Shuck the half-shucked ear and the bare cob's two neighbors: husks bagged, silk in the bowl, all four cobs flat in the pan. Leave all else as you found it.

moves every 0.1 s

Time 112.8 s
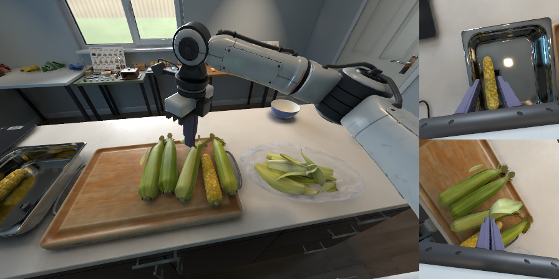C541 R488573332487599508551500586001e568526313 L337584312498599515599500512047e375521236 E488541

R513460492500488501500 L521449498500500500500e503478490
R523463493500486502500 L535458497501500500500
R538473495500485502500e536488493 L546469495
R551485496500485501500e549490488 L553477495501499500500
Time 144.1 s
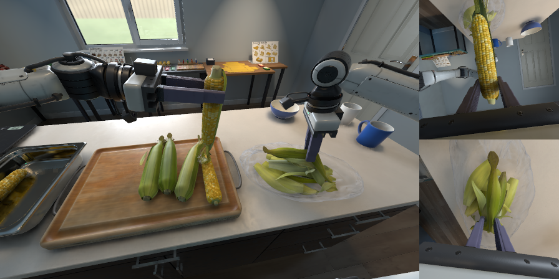C541 R585588330524597493527500596036e624535285 L511531327598515513487499599043e392519264 E488541

R499510501
hold
hold
hold
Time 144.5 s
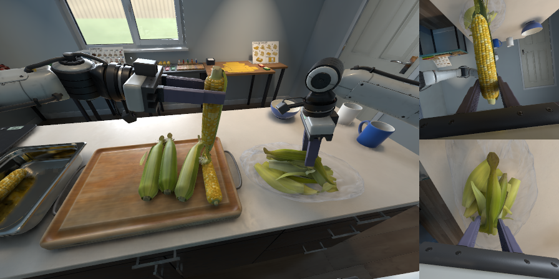C541 R585589330525597493527500596044e624536286 L511531326598515512488500599043e392518264 E488541

hold
hold
hold
R500498500
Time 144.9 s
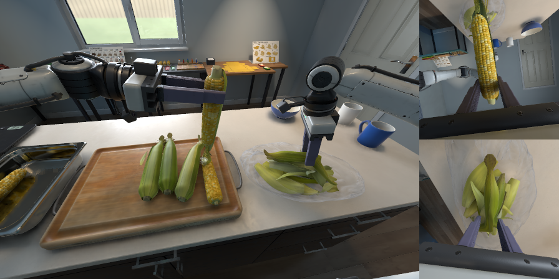C541 R585589330525597493527500596044e624536285 L511531326598515512488500599043e392518264 E488541

hold
hold
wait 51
R501486500501498508522
R500473500502497515500
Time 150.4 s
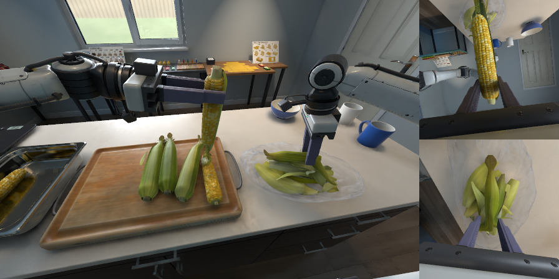C541 R585586330520598494526501597044e625535283 L511531326598515512488500599043e393518264 E488541

R499468499502496518500
R496469500501496518500
R491472500501496518500
R485476500502496518500
